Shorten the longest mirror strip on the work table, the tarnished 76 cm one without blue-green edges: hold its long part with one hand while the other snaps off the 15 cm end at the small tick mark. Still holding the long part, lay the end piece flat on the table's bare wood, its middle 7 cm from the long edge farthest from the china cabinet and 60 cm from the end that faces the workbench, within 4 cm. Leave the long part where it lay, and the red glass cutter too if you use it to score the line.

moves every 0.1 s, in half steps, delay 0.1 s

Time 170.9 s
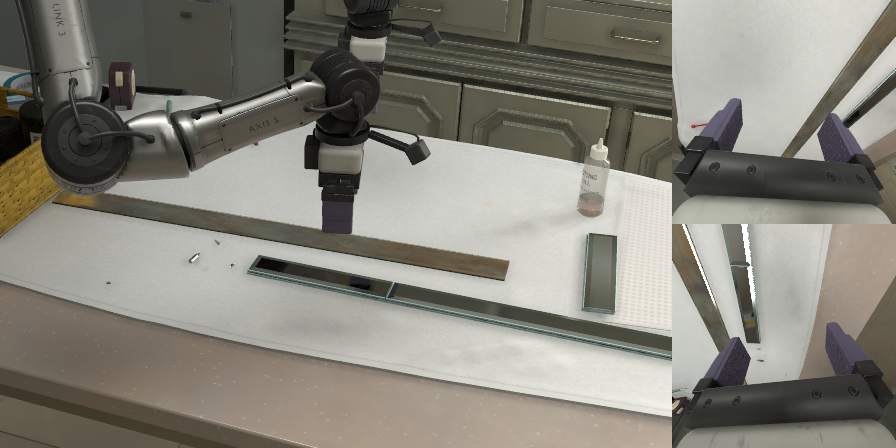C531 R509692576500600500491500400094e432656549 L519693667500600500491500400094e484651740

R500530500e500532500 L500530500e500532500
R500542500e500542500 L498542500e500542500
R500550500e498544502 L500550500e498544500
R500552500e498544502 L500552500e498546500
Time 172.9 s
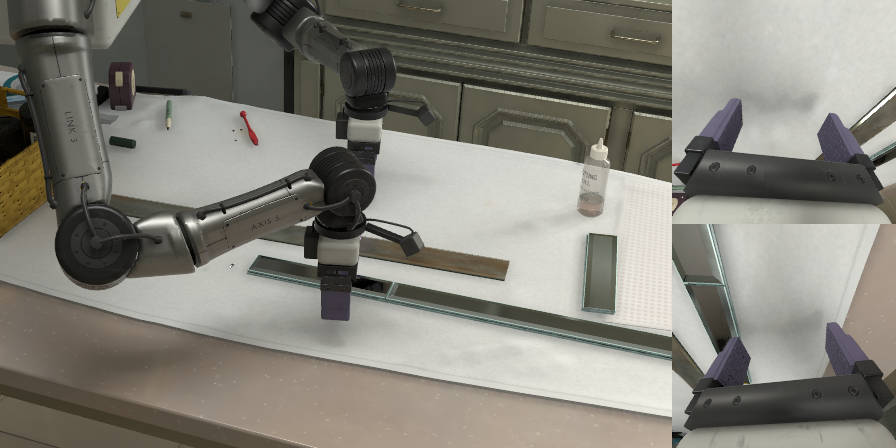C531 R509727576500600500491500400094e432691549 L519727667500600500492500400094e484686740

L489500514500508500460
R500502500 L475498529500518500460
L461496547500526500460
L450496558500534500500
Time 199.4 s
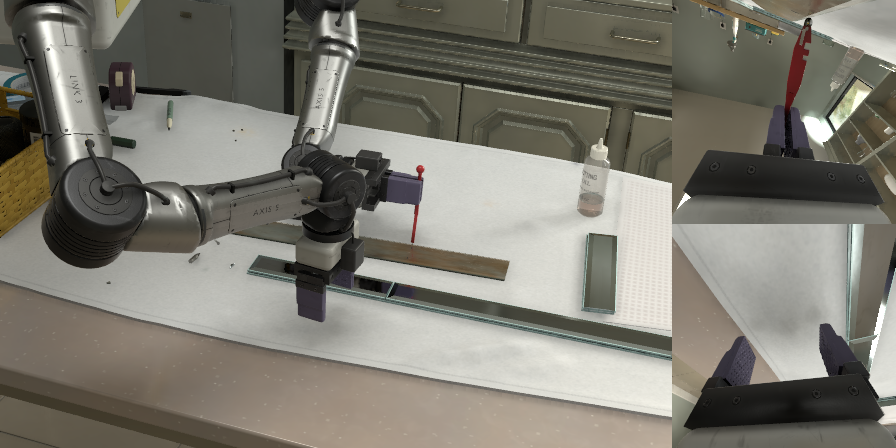C531 R504726572500600500543500590080e437665528 L541714629596501472528512595005e504662705

hold
hold
L502502500502512498500e502500517
L504500499500524498500e505502532
L506502501500520498500
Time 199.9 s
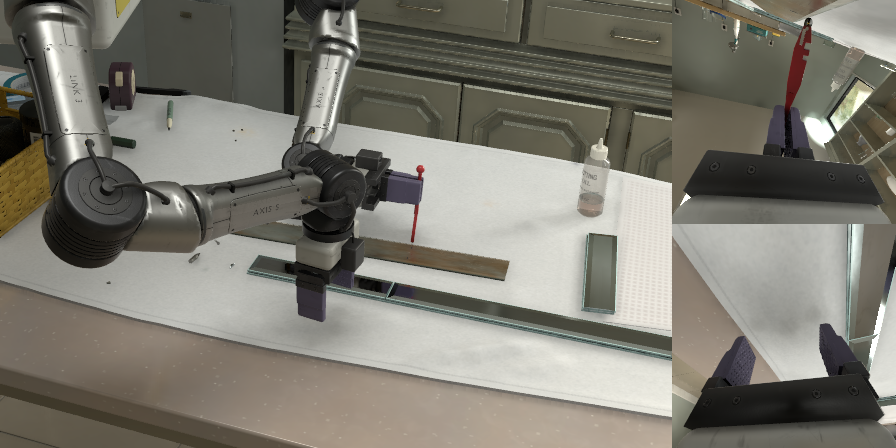C531 R504726572500600500544500590080e437665528 L541714629594501467533511594005e504662709

L504504501
L498508500
L494510499
L496512501e491516504
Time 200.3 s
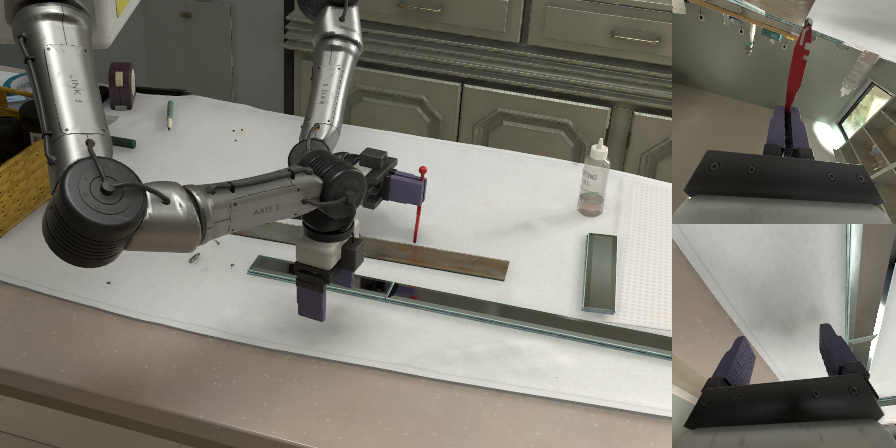C531 R504726572500600500544500590080e437665528 L541715629592501461539510592005e504662710

L498512502e490520508
L496516501500500502500e490522510
L494518501e488522508
L493518503
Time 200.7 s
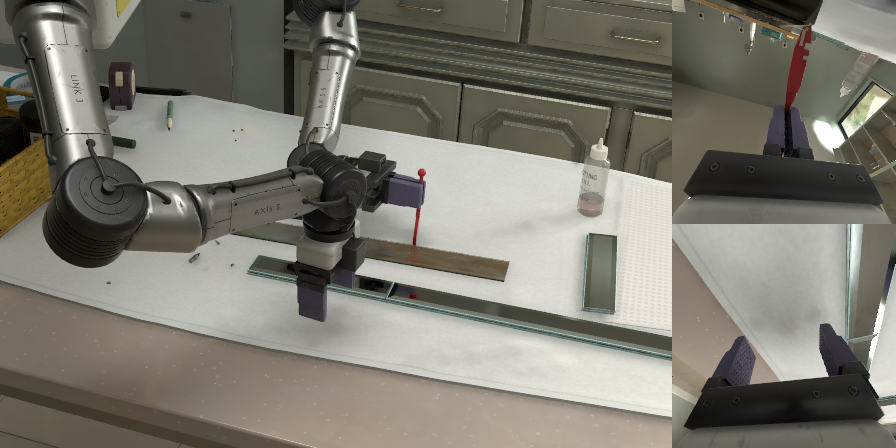C531 R505726572500600500543500590080e437665528 L541716629592499461539511592005e503665711

hold
hold
hold
L498504502
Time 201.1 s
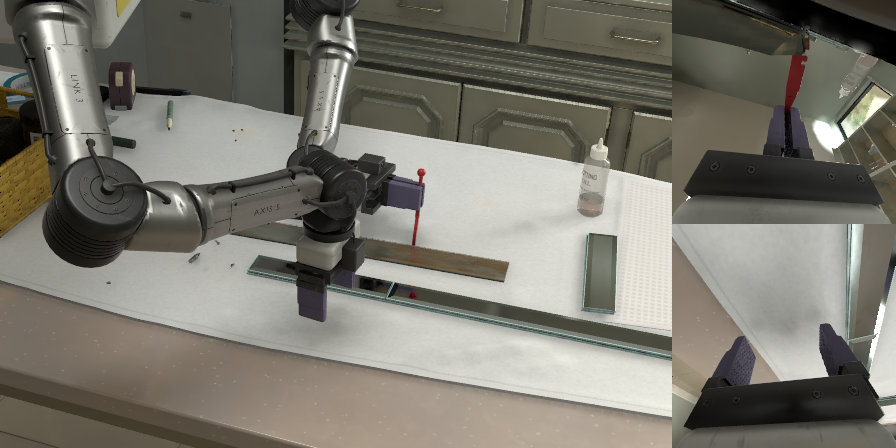C531 R505726572500600500544500590080e437665528 L541716629592499461539511591005e502667712

L500496502
L502492500
L502484498
L501486494
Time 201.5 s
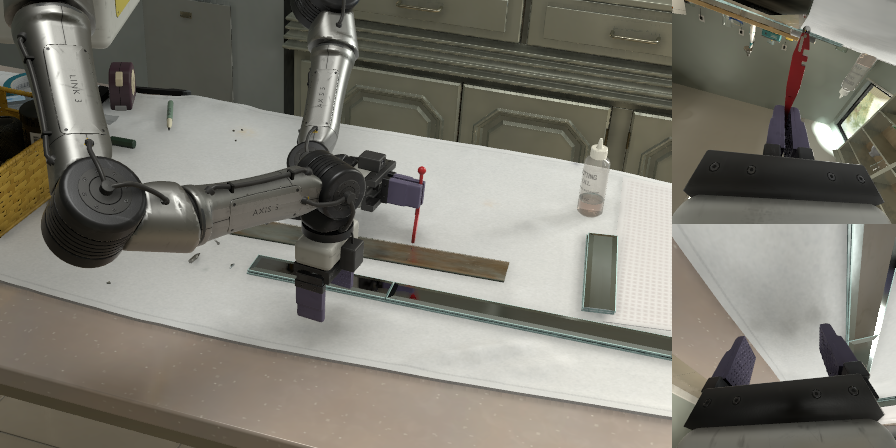C531 R504726572500600500544500590080e437665528 L541715629592501461539511592005e503665712

L500494492
hold
hold
L500500500
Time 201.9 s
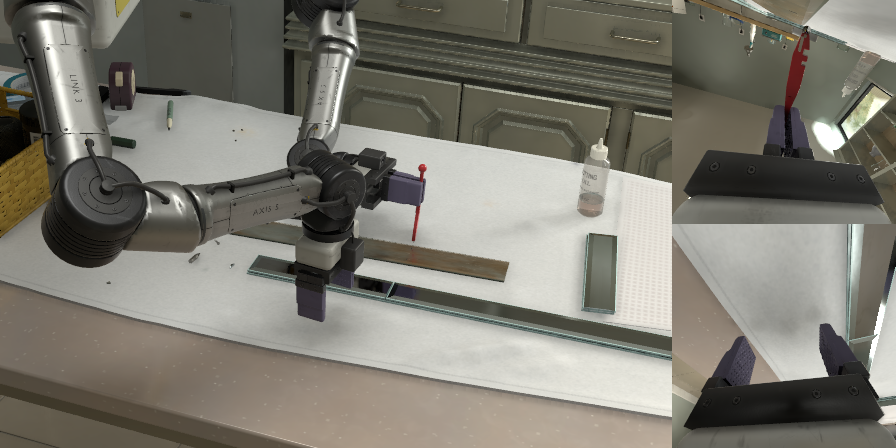C531 R504726572500600500544500590080e437665528 L541714628592501461539511592005e503665712

hold
hold
L501502496
L501504496
L501506496
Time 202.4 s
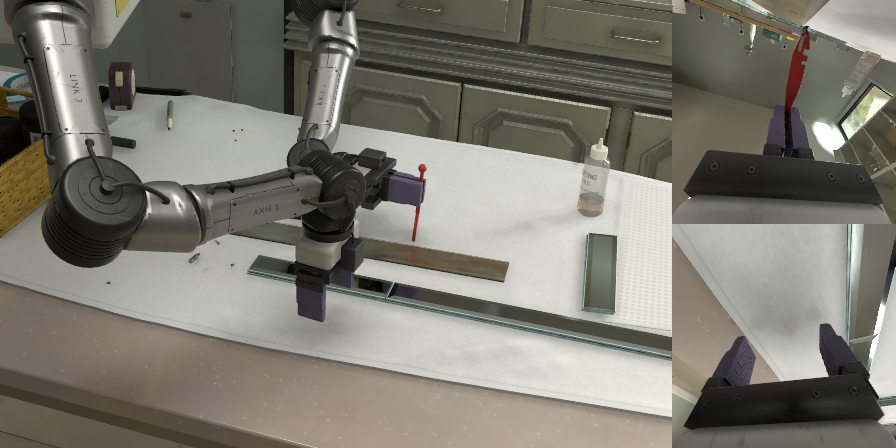C531 R504726572500600500544500590080e437665528 L541714628592501461539511592005e503665711

L500508500
L496510501
L493512503
L489516504
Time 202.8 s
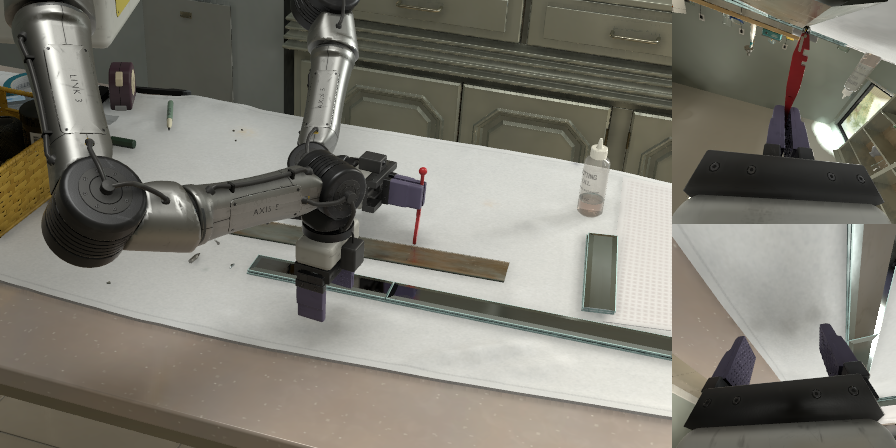C531 R505726572500600500544500590080e437665528 L541715627592500461539511592005e502666711

L489520504
L489520504
L491516502
hold
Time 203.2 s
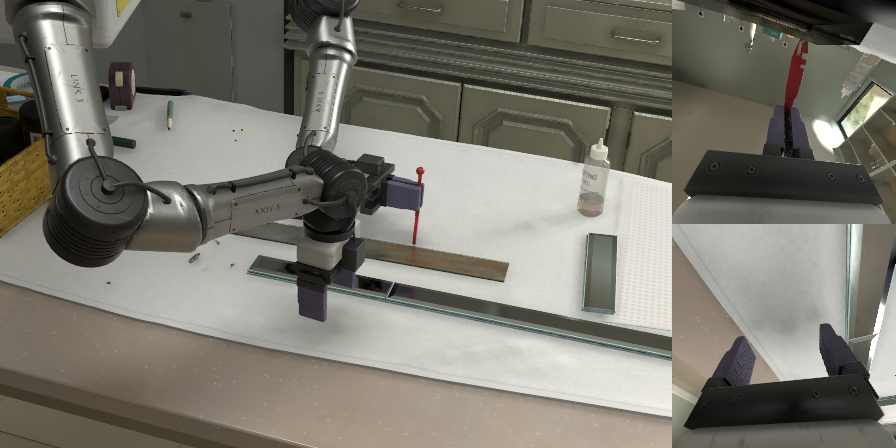C531 R505726572500600500544500590080e437665528 L540716628592498461539511592005e501667711

hold
L496508501
L500500502
hold
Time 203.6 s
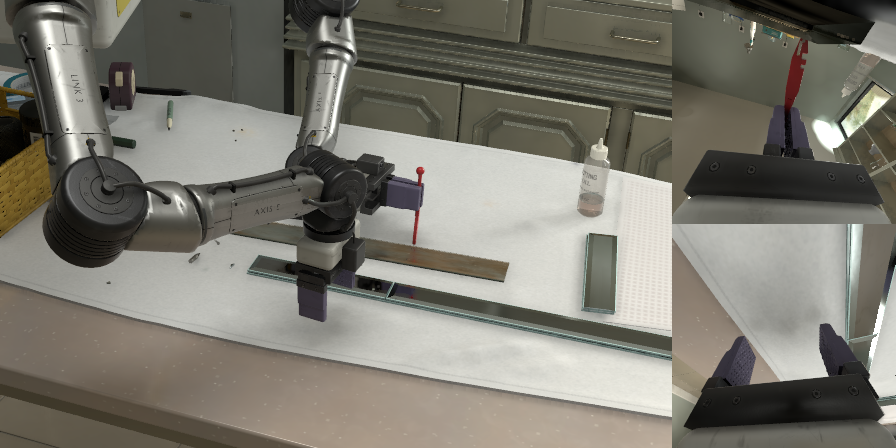C531 R505726572500600500544500590080e437665528 L541715627592500461539511592005e502667711

hold
hold
hold
L500500502
L502498502
